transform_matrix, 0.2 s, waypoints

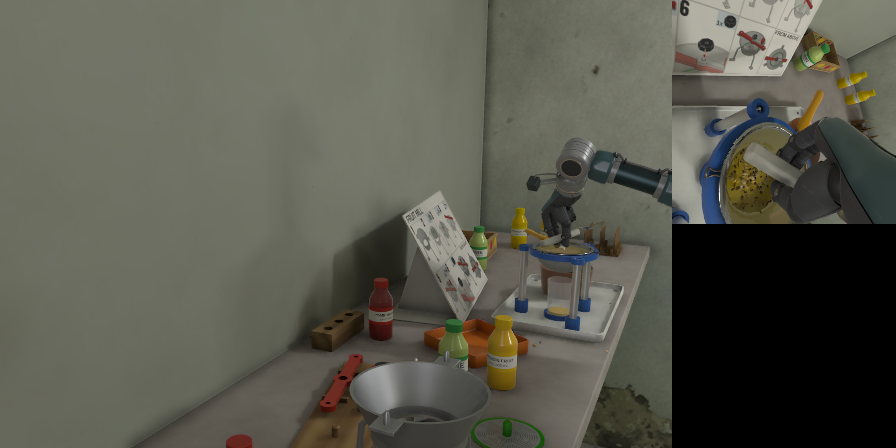R 663 -85 185, -13 -24 -96, 99 -4 -12, 6, tips 15 37 122, 23 58 125, 5 58 124, -10 42 56, -22 42 51. Base. Camera -640 843 540, 94 -27 -20, -28 -96 -1
matrix: 0.010 0.992 -0.125 0.663 0.970 -0.040 -0.241 -0.085 -0.244 -0.119 -0.962 0.185; gripper: 0.006; thumb: 0.015 0.037 0.122; index: 0.023 0.058 0.125; middle: 0.005 0.058 0.124; ring: -0.010 0.042 0.056; little: -0.022 0.042 0.051
base: 0.000 0.000 0.000

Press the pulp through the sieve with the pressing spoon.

matrix: 0.000 0.997 -0.082 0.665 0.995 -0.009 -0.104 -0.068 -0.104 -0.082 -0.991 0.201; gripper: 0.000; thumb: 0.019 0.061 0.111; index: 0.021 0.044 0.119; middle: 0.005 0.046 0.118; ring: -0.010 0.041 0.057; little: -0.021 0.041 0.052
base: 0.000 0.000 -0.001
